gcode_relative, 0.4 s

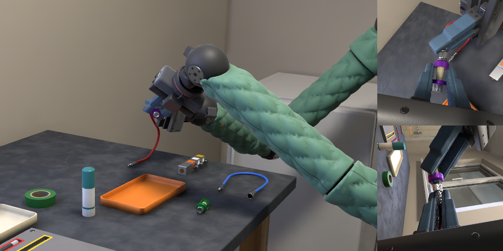R 898 40 1014, 76 62 20, -27 3 96, 7. L 893 87 1015, 34 -72 -61, -82 10 -57, 20. Camera 1172 1430 1352, -25 -93 -26, -97 25 4

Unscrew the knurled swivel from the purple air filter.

T1 G91 G1 X0.0 Y0.0 Z0.1 A0.2 B0.3 C0.1 S23.4
T2 G91 G1 X0.4 Y0.1 Z-0.3 A0.0 B0.0 C0.0 S0.0
